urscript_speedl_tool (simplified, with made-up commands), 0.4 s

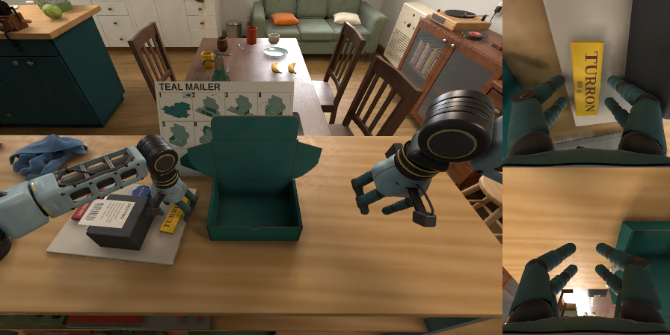R 250 390 269, 0 98 18, -100 0 0, 27, tips 19 -22 131, 19 22 131, -19 22 131, -19 -22 131. L -215 564 361, -6 100 1, -97 -6 22, 59, tips 19 37 131, 19 -37 131, -19 -37 131, -19 37 131. Base. Head 0 47. Camera 593, 0 73 68, 100 0 0

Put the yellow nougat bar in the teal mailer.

right: speedl(in_tool([0.000, -0.001, 0.000, 0.00, 0.00, 0.00]), a=5)
right: rq_move(192)
right: set_thumb([0.000, 0.000, 0.000])
right: set_index([0.000, 0.000, 0.000])
right: set_middle([0.000, 0.000, 0.000])
right: set_ring([0.000, 0.000, 0.000])
left: speedl(in_tool([-0.001, -0.002, 0.000, 0.00, 0.00, 0.00]), a=5)
left: rq_move(173)
left: set_thumb([0.000, -0.032, 0.000])
left: set_index([0.000, 0.032, 0.001])
left: set_middle([0.000, 0.032, 0.000])
left: set_ring([0.000, -0.032, 0.000])
set_base([0.000, 0.000, 0.000])
set_head([0.00, 0.00])
